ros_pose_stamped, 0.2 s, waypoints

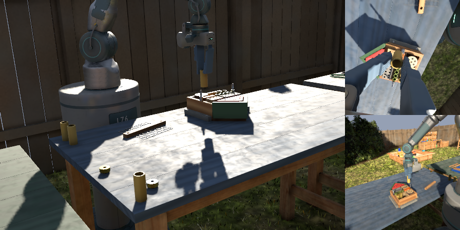R 419 197 945, 0 -1 -100, -98 21 0, 27. Base. Camera 1367 -916 1191, -68 68 -28, 71 70 -5
pose: {position: {x: 0.4195, y: 0.1965, z: 0.9449}, orientation: {x: 0.628, y: -0.778, z: 0.004, w: 0.003}}
gripper: {position: 0.0267}
base: {forward: 0.0000, left: 0.0000, turn_left: 0.000}

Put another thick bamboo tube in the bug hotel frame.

pose: {position: {x: 0.3929, y: 0.2539, z: 0.9402}, orientation: {x: 0.628, y: -0.778, z: -0.001, w: 0.002}}
gripper: {position: 0.0000}
base: {forward: 0.0001, left: 0.0000, turn_left: 0.000}
